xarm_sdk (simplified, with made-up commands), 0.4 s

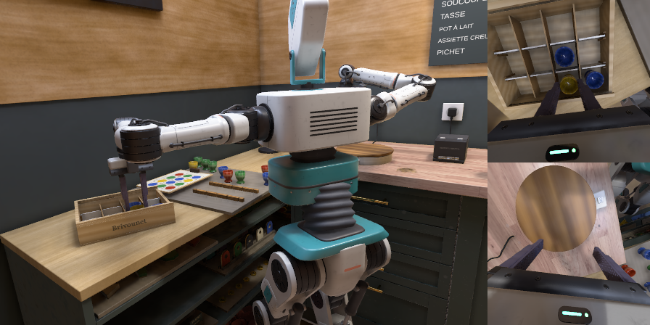R 338 -384 213, 0 0 -100, 0 100 0, 128. L 244 550 75, 0 0 -100, 9 -100 0, 46. Base. Camera -813 595 457, 90 -37 -25, -39 -92 -5
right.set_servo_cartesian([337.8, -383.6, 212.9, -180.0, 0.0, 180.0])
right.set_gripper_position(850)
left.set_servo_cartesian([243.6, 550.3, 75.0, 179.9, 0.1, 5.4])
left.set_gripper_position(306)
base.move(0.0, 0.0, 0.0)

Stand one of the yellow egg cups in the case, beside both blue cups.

left.set_servo_cartesian([243.6, 550.2, 63.4, 179.9, 0.1, 5.4])
left.set_gripper_position(406)
base.move(-0.1, 0.0, 0.0)
